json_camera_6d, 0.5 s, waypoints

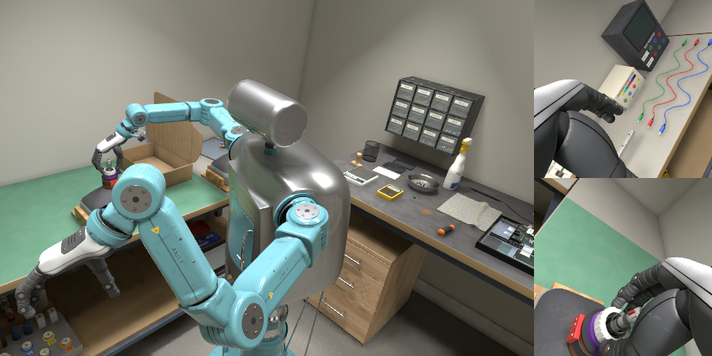R -574 -35 1410, -12 88 46, -90 10 -43, 35, tips 14 22 124, 24 72 125, 6 72 125. L -307 190 612, -12 88 47, 92 -7 39, 96, tips 15 12 123, 21 -106 124, 4 -106 125. Base. Camera 909, 12 -88 -47
{"right": {"position": [-0.574, -0.035, 1.410], "rotation": [0.427, 0.467, -0.774, -0.896, 0.101, -0.433], "gripper": 0.035, "thumb": [0.014, 0.022, 0.124], "index": [0.024, 0.072, 0.125], "middle": [0.006, 0.072, 0.125]}, "left": {"position": [-0.307, 0.190, 0.612], "rotation": [-0.372, -0.476, 0.796, 0.920, -0.074, 0.386], "gripper": 0.096, "thumb": [0.015, 0.012, 0.123], "index": [0.021, -0.106, 0.124], "middle": [0.004, -0.106, 0.125]}, "base": [0.000, 0.000, 0.000]}

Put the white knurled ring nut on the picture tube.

{"right": {"position": [-0.574, -0.033, 1.410], "rotation": [-0.519, 0.340, -0.784, -0.845, -0.339, 0.413], "gripper": 0.020, "thumb": [0.016, 0.035, 0.122], "index": [0.024, 0.065, 0.124], "middle": [0.006, 0.065, 0.123]}, "left": {"position": [-0.306, 0.189, 0.612], "rotation": [-0.372, -0.476, 0.796, 0.920, -0.074, 0.386], "gripper": 0.096, "thumb": [0.015, 0.012, 0.123], "index": [0.021, -0.106, 0.124], "middle": [0.004, -0.106, 0.125]}, "base": [0.000, 0.000, 0.000]}
